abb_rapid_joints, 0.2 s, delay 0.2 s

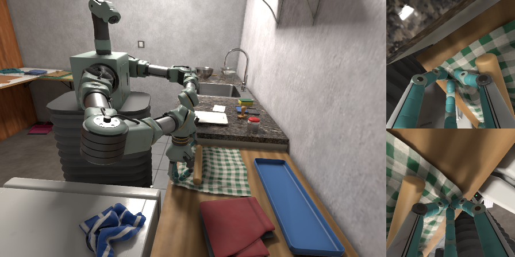R joints 69 75 -81 129 112 -103 -84, 339 -358 15, -3 0 -100, -98 18 3, 8, tips 0 -13 146, 10 5 147, -10 5 147. L joints 87 -8 -100 91 -121 96 59, 381 -137 16, -3 0 -100, 98 -18 -3, 15, tips 0 17 147, 13 -8 146, -13 -7 147. Torso joints 351. Base. Camera 297 -1001 512, 13 90 -41, 99 -11 6
T_ROB_R: MoveAbsJ [68.9,75.3,-80.9,128.9,112.2,-103.0,-83.8], vmax, fine, tool0;
T_ROB_R: g_MoveTo 8.2;
T_ROB_R: Set_thumb [0.0,-13.1,146.3];
T_ROB_R: Set_index [10.3,5.2,146.8];
T_ROB_R: Set_middle [-10.4,5.1,146.6];
T_ROB_L: MoveAbsJ [86.9,-7.5,-99.8,90.9,-120.9,96.4,59.3], vmax, fine, tool0;
T_ROB_L: g_MoveTo 15.3;
T_ROB_L: Set_thumb [0.0,16.8,146.5];
T_ROB_L: Set_index [13.4,-7.8,146.3];
T_ROB_L: Set_middle [-12.7,-7.2,146.8];
Set_torso [351.4];
Set_base [0.0,0.0,0.0];

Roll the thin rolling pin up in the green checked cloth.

T_ROB_R: MoveAbsJ [69.3,75.2,-80.9,129.0,113.1,-103.6,-83.3], vmax, fine, tool0;
T_ROB_R: g_MoveTo 0.0;
T_ROB_R: Set_thumb [0.0,-7.1,146.4];
T_ROB_R: Set_index [7.6,3.9,146.4];
T_ROB_R: Set_middle [-8.5,4.5,146.2];
T_ROB_L: MoveAbsJ [87.1,-7.7,-99.6,90.7,-120.4,96.8,59.0], vmax, fine, tool0;
T_ROB_L: g_MoveTo 0.0;
T_ROB_L: Set_thumb [0.0,8.7,146.4];
T_ROB_L: Set_index [7.3,-4.7,146.4];
T_ROB_L: Set_middle [-4.7,-3.2,146.0];
Set_base [-0.1,0.0,0.0];
